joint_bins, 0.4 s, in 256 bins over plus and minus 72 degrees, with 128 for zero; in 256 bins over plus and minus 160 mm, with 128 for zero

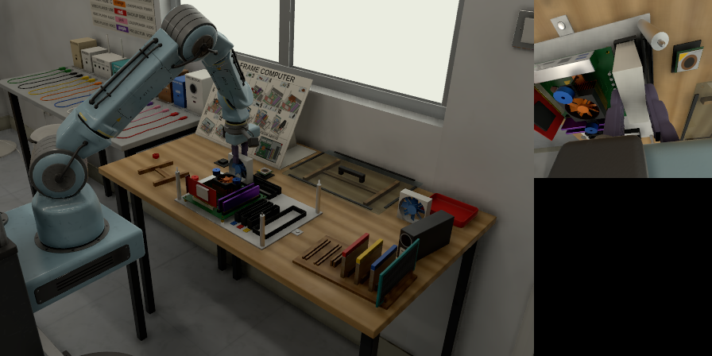R joints 28 46 36 104 -51 50 -74, 570 -31 90, 0 -1 -100, 100 -1 0, 24. Torso joints 475. Base. Camera -375 -1028 742, 65 60 -46, 68 -73 0

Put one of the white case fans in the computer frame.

129 130 129 128 125 127 131 0 127 128 128 128
